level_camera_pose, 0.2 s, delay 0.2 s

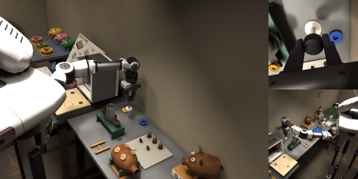R 46 854 1257, 1 100 0, 82 -1 57, 33. Base. Camera 1012, 4 53 85, 100 -8 0
R511713564501600500582499557033 B500500500

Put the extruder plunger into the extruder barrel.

R505691559501600500582499557000
